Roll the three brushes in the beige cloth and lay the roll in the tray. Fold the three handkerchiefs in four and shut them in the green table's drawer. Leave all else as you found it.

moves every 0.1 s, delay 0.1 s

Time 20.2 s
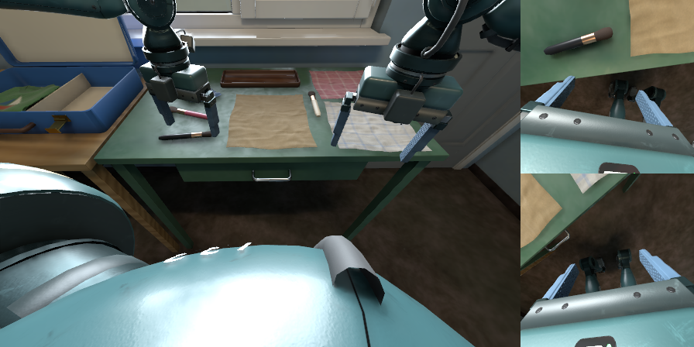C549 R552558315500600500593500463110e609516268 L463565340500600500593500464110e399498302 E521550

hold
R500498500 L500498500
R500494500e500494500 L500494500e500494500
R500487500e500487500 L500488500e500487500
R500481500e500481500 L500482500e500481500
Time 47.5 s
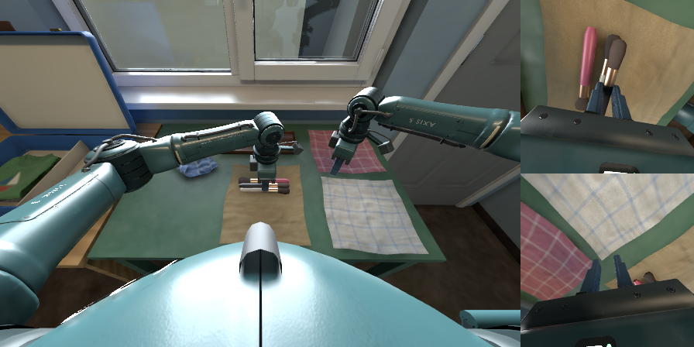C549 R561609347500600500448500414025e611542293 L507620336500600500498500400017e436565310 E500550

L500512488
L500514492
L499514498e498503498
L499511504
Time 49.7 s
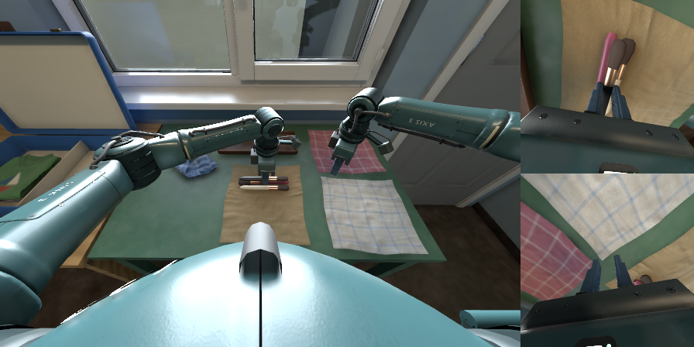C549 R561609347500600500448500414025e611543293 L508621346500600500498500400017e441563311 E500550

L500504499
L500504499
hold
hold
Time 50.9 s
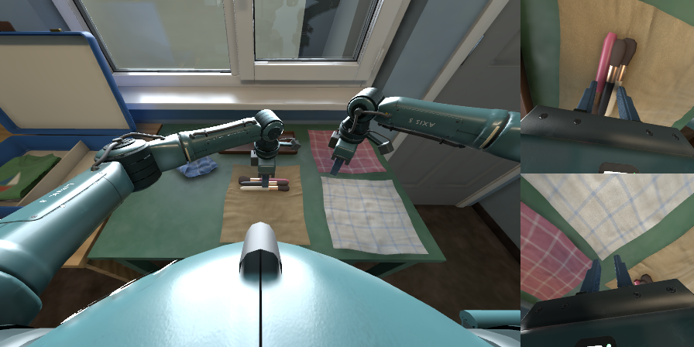C549 R561609347500600500448500414025e611543293 L508623346500600500498500400036e441564311 E500550

hold
hold
R497500502500497500511 L500495500
R492501505500494500500 L499489501
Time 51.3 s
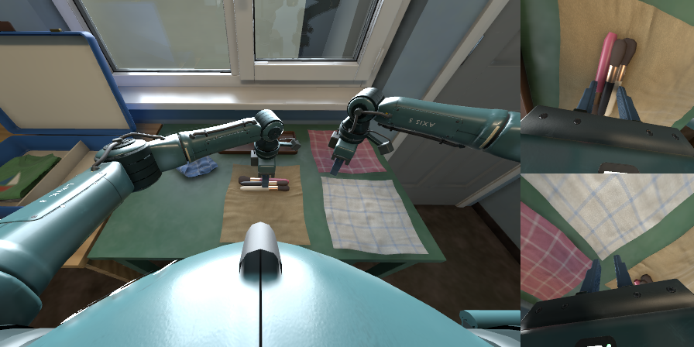C549 R561609347500600500450500414027e611543293 L508622346500600500498500400036e441563311 E500550

R484502510500490500500 L498482502
R477504515500486500500 L495480505
R470506519500483500500 L486486511
R466508521500483500500 L475494519500500499500
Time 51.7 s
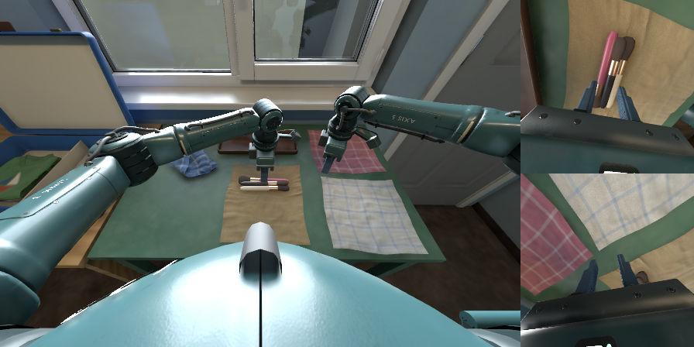C549 R552611353500600499467499406036e602544300 L505615348499600500498500400036e438560312 E500550

R464509521500484500500 L467499526
R465511520501486500500 L463501530
R467516519501486500500 L465507531e490494500
R470521518501487500500 L470514529
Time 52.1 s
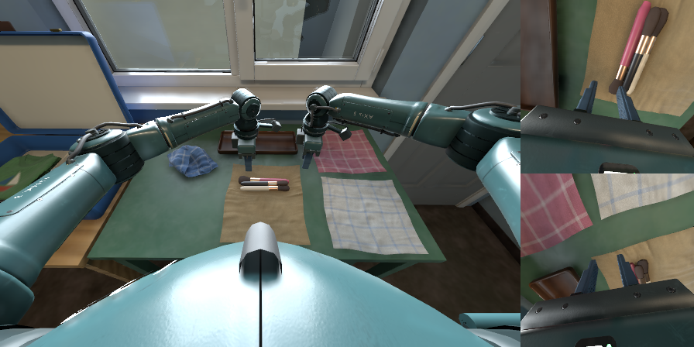C549 R538616362500600499488499401036e587547308 L491616360500600500498500400036e433558312 E500550

R478519515501490500500 L479516522
R487513509500494500500 L489513512
R495506504 L496507505
hold
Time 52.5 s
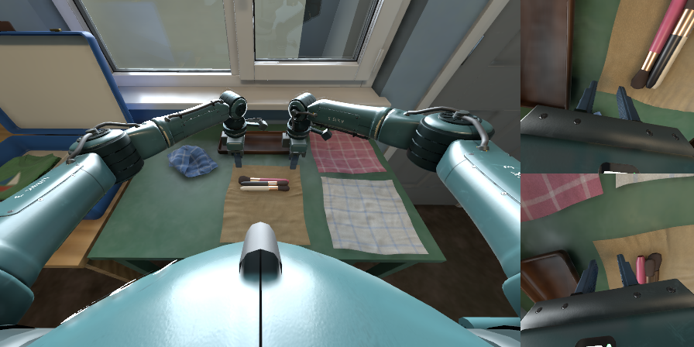C549 R531622366500600499498499400036e577551310 L485622367500600500498500400036e433559312 E500550

hold
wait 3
R500502501 L500501500
R500504501 L500504501499500500500
R500509500498500500500 L500508501498500500500
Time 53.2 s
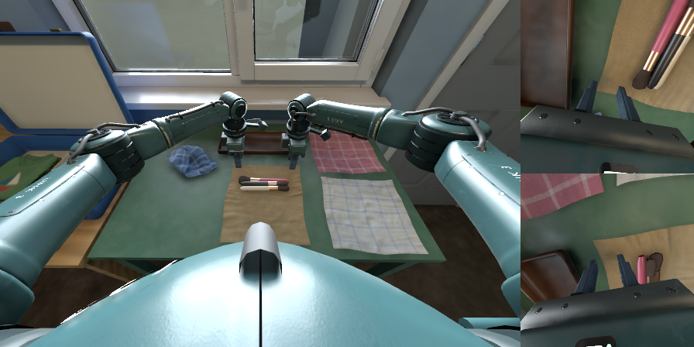C549 R531622367500600500498500400036e577551310 L485622367500600500498500400036e434559312 E500550

R501512500 L500511501498500500500
R501514500497500500500 L500512502498500500500
R501512501 L500512502497500500500
R500510500498500500500 L500509502
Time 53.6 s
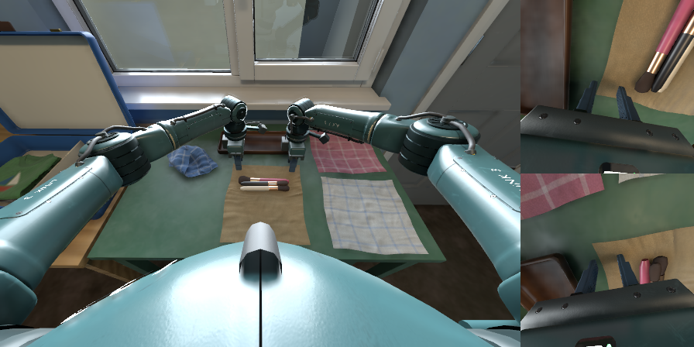C549 R531627367500600496498496400036e574554310 L485627367500600497498497400036e438561312 E500550

R501506500 L500506501
R501504500499500500500
hold
hold
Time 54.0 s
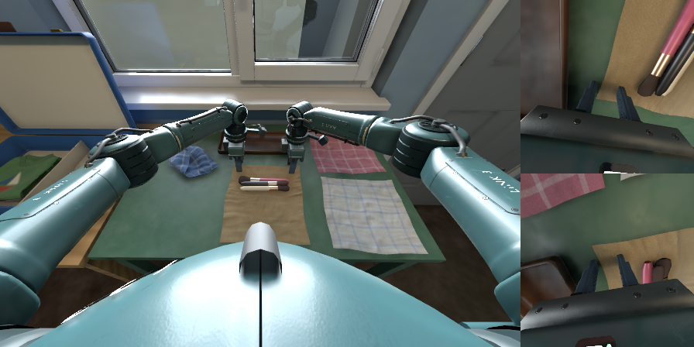C549 R531628367500600495498495400035e573555311 L485629368500600495498495400036e439562312 E500550

L500503501
R501503500 L500506501
hold
L500505500
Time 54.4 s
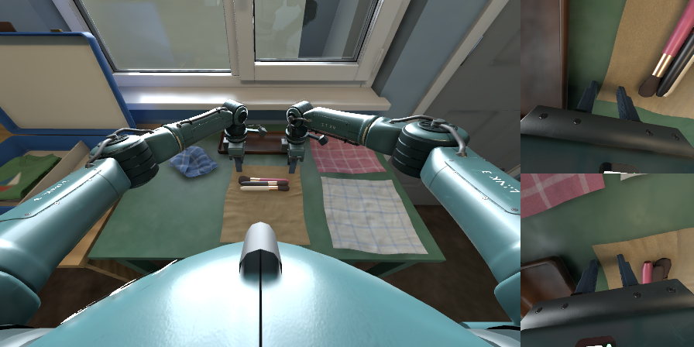C549 R531628367500600495498495400036e573555311 L485629368500600496498496400035e440562312 E500550

L500505500499500500500
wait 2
R501503498500500500494 L500505498499500500494
R501503497 L500504497500500500500
R501503494500500500494 L500504494499500500494
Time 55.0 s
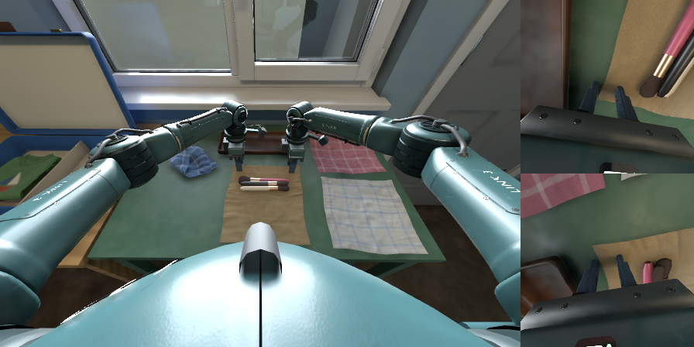C549 R531628367500600496498496400031e574555310 L485629368500600497498497400030e439562311 E500550

R501503493 L500504492499500501500
R500503493499500500494 L500503492499500501494
R500502494 L500503493
R500502496499500500494 L499503496499500500494
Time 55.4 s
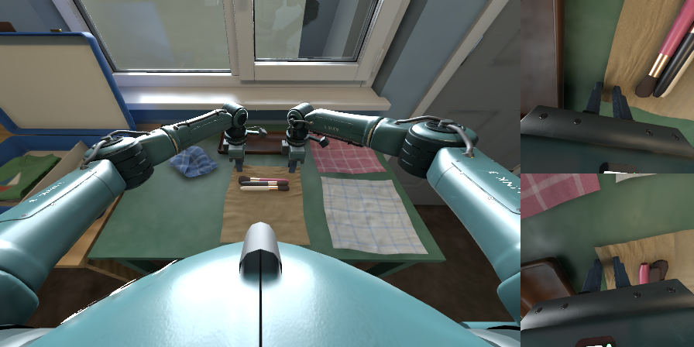C549 R531629365500600497498497400021e576554310 L485629366500600497498497400020e436563311 E500550

hold
R501503500500500500494 L499503500500500500495
hold
R501503500500500500497 L499503500500500500497
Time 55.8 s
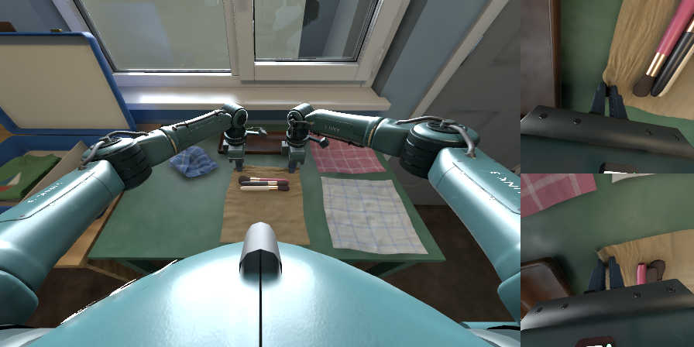C549 R531629365500600496498496400008e577555310 L485629365500600497498497400009e436563311 E500550

hold
R501503500500500500497 L499503501500500500497
hold
hold
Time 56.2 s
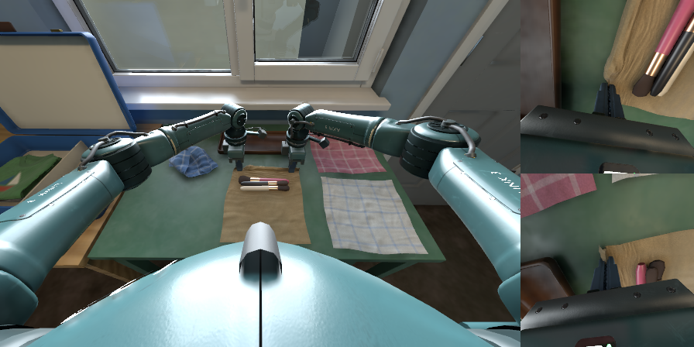C549 R531628364499600496499496400002e577555310 L485629365501600497498497400002e436563311 E500550

R501503500500500499504 L499503500500500501504
hold
hold
R501500500501500500500 L499500500
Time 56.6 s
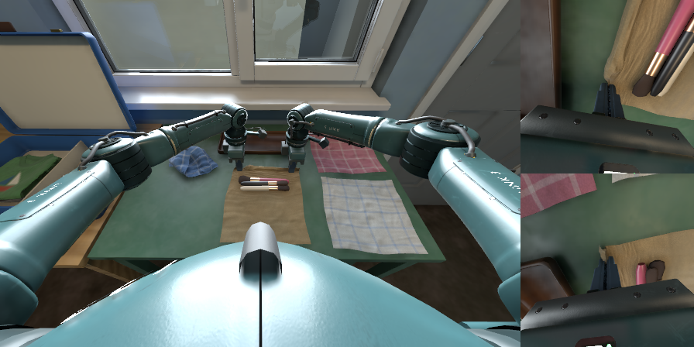C549 R531628364500600497499497400002e577554310 L485629365500600497498497400002e436563311 E500550

R501495500502501500500 L499496499502500500500
R501488498504501500500 L500489497504500500500
R500481496506500500500 L500482495506500500500
R500480493508500500500 L500479492508500500500
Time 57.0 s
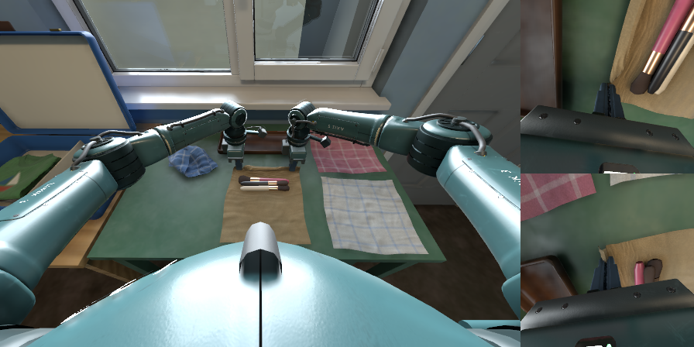C549 R532624363500600502498502400002e581552309 L485625364500600502498502400002e431562310 E500550

R500480491509500500500 L500481489509500500500
R500483486510500500500e522485494 L500484486510500501500e476493496
R500486484511500500500 L500487484511500501500
R500492481512500500500 L500492482511500500500
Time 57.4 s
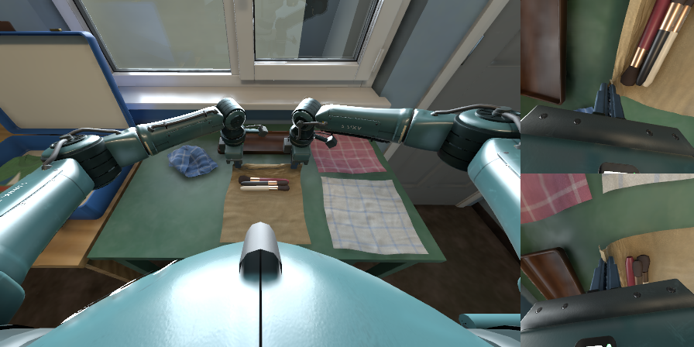C549 R531617358501599517498517401002e590546306 L485617359500598518498518402002e421559309 E500550

R500496479512500500500 L499497480512500500500
R500498479513500500500 L499500479513500501500
R500500479514500500500 L500501479514500501500
R500504480514500500500 L500505480514500501500
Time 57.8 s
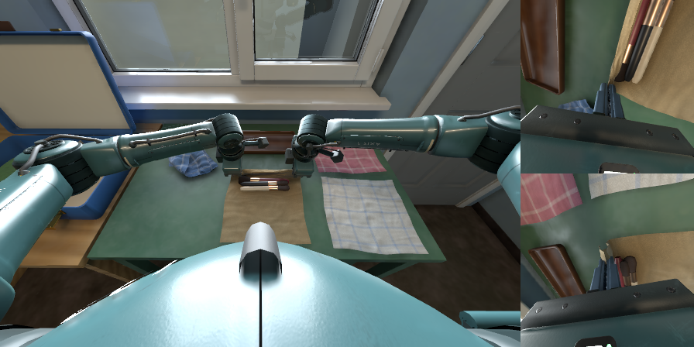C549 R531615350501593536498536407002e598545303 L485616350500593536498536407002e413561305 E500550

R501508481514500500500 L500509481514501500500
R500510483513500500500 L499511483513501500500
R500510484512500500500 L500511484512500501500
R500508488508500499500 L500508488509500501500
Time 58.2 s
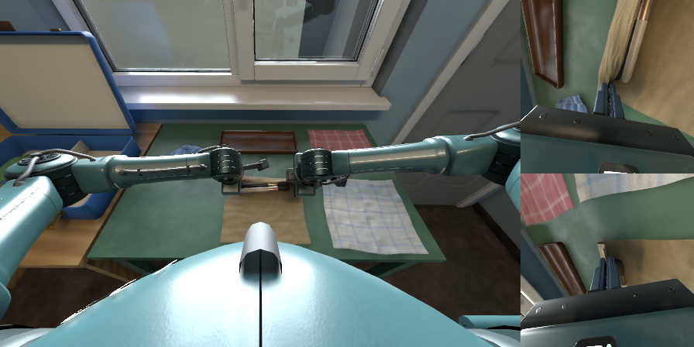C549 R531619342501585553498553415002e601550300 L485620342501585553498553415002e409566302 E500550

R500505492505500500500 L500505493505500500500
L499503497502500500500
R500501499501500500500
hold
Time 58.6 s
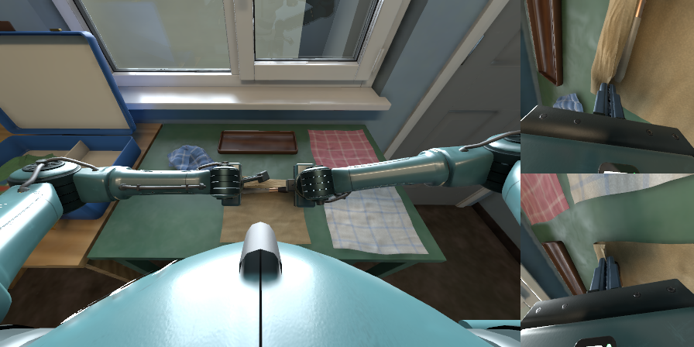C549 R531620340501582557498557418002e601552299 L485621340501582557498557418002e409567301 E500550

L500500500
hold
R501503498 L500502497
R501505495 L500505494
R500506494 L500506493
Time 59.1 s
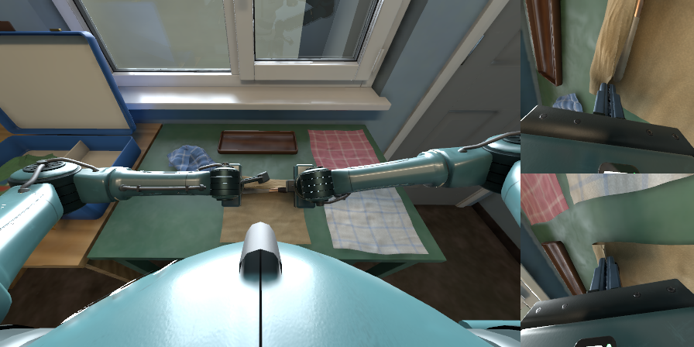C549 R531621339501582557498557418002e601552299 L485622339501582557498557418002e409568300 E500550

R500505494 L499506493
hold
hold
hold
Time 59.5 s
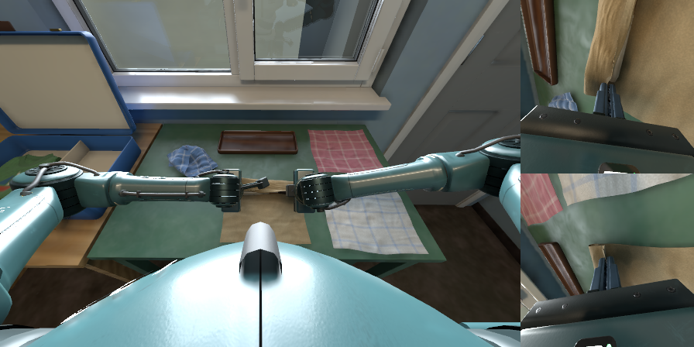C549 R531623337501582557498557418002e601554299 L485623337501582557498557418002e409569300 E500550

hold
R500500500500500500518 L500500500500500500518
hold
R500500500
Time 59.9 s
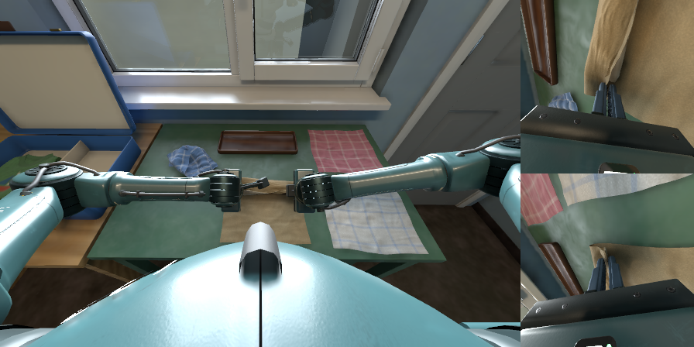C549 R531623337501582557498557418016e601553299 L485623337501582557498557418014e409569300 E500550

hold
hold
hold
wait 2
R500499495499500500516 L500499495499500500516
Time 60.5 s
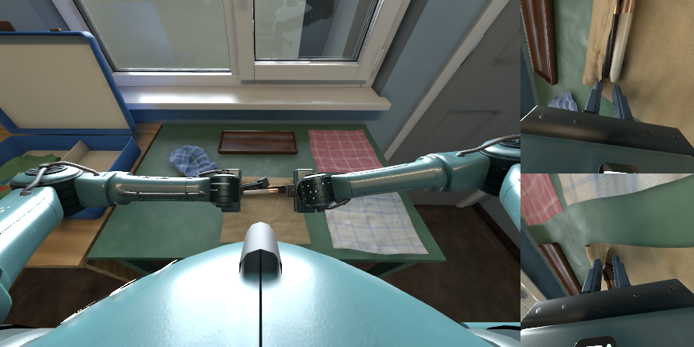C549 R531623337501582557498557418020e601553299 L485623337501582557498557418020e409569300 E500550

R500497489498500500500 L500497489498500500500
R500494480494500500500 L499494480494500500500
R500491473491500500500 L498491474490500500500
R499490472488500499500e501489502 L498490473488500500500
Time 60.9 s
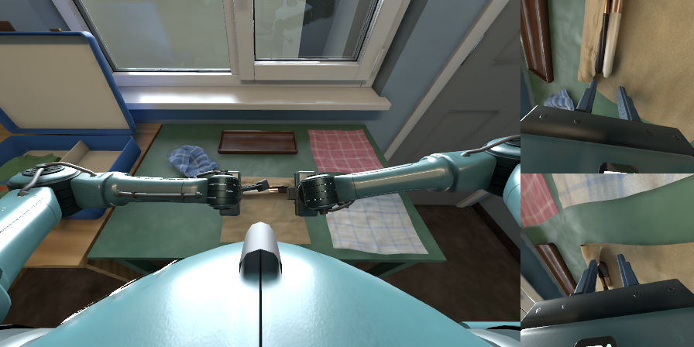C549 R531620330501586551498551414036e602552298 L484621330501586550498550414036e407568299 E500550

R498490473485500499500 L499490475486499500500
R497492475484500500500 L499492476485499500500
R498495474485500500500 L499494475484500500500
R498499471485500500500 L499499472484500500500e498498500
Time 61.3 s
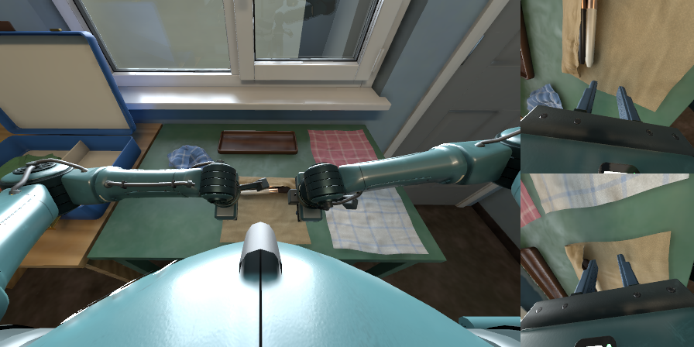C549 R530617319501595531498531405036e602549299 L483618319501595531498531405036e407567300 E500550

R498503468485500500500 L499504469485500500500e499501499
R498508466485500500500 L499509467486500500500
R498511468486500500500 L499511468487500500500
R498510476490500500500 L499509476490500500500
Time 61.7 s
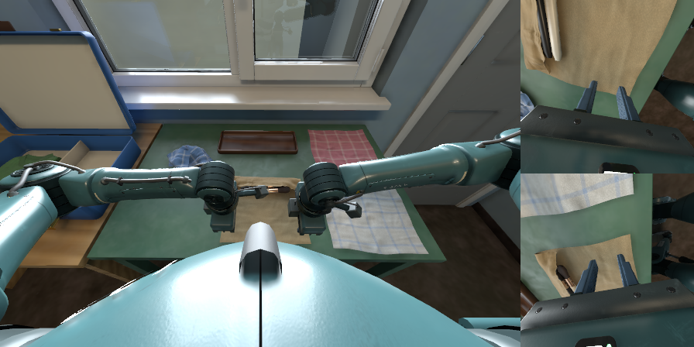C549 R529620305500599510498510401036e602551299 L482621306500599511498511401036e406569298 E500550

R499507484494500500500 L500507485493500500500
R499503492 L500504493
hold
hold
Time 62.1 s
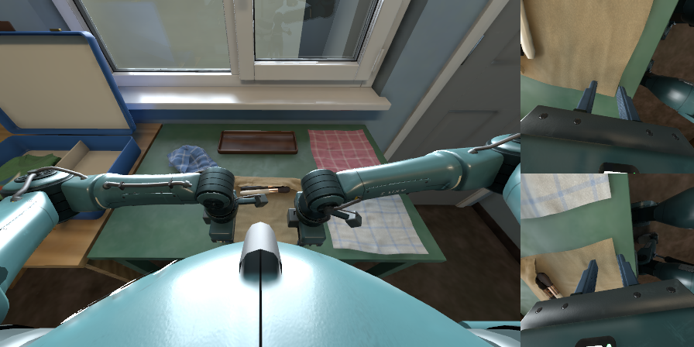C549 R528621301500600505498505400036e601552299 L482622302500600505498505400036e406570297 E500550

hold
R501502500 L500502500
R502505500 L499504499
R502508499 L499508498
R503511498 L499511497
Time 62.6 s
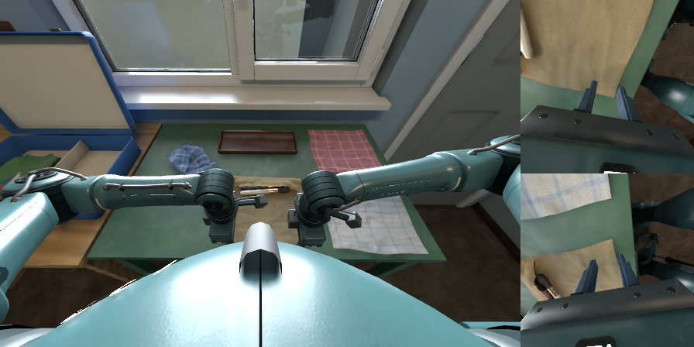C549 R529623301500600505498505400036e602553298 L482624302500600505498505400036e406571297 E500550

R503513497 L499513497
R504513498 L498513497
R503509499 L498510498
R502506499 L499507499
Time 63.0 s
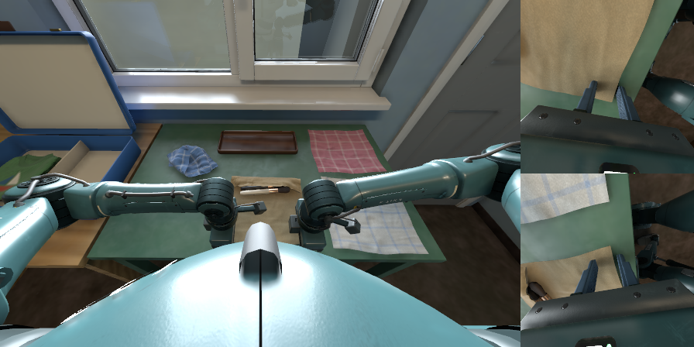C549 R530628300500600505498505400036e603556297 L482628301501600505498505400036e405573296 E500550

hold
hold
R500502502499500500494 L499507501500499501494
R500502503 L499507502
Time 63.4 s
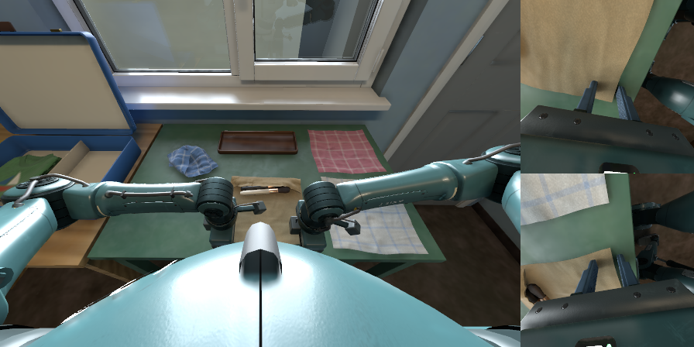C549 R530629300500600505498505400037e603556297 L482628301501600504498504400036e405573296 E500550

R500502505 L499507504500500501500
R500501507500500500494 L499507508501500501494
R500501508 L499507509501499501500
R500501505499500500494 L499507508500499501494
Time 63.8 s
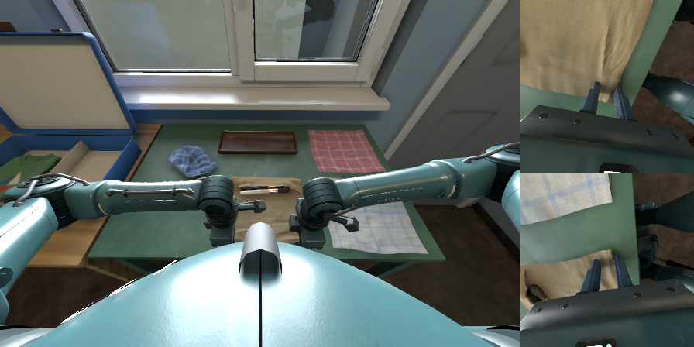C549 R530629302500600504498504400025e603555297 L482628302500600503498503400026e406572296 E500550

R500501503e498496502
R500501501500500500494 L499507502500500500494
hold
R500501500500500500496 L499507498499500501495
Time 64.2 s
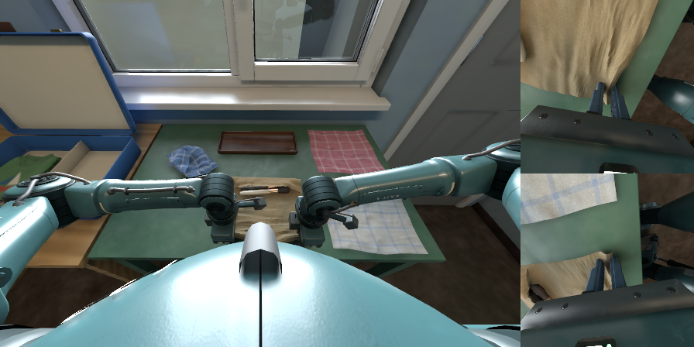C549 R530629302501600504498504400013e602554298 L482628304501600505498505400014e405572296 E500550

hold
R500501500499500500497 L498507498498500501497
hold
hold
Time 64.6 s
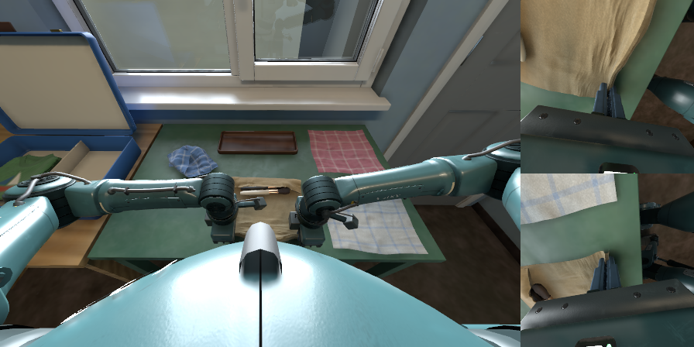C549 R530629303500600503498503400002e602554298 L482628304501600504498504400004e406572296 E500550

hold
R500501500500500500497 L499507498499500501497
R500500500 L499506499
R500496501 L499501500500500500500
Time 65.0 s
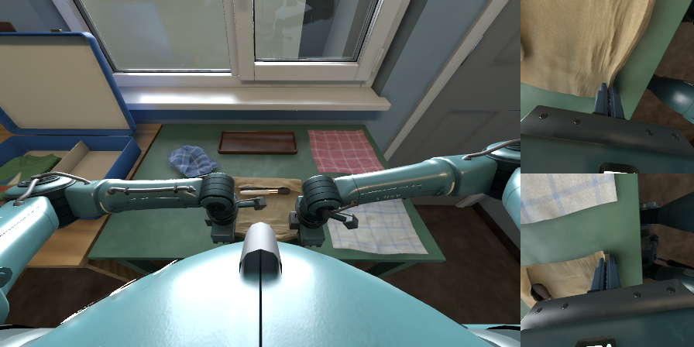C549 R530629302500600504498504400002e602554298 L482628303500600504498504400002e406572296 E500550

R500489504501500500504 L499494501
R500479508502500500500 L499482505502499500500
R500472511503500500500 L500472509503499500504
R500468514503500500500 L501467512503500500500
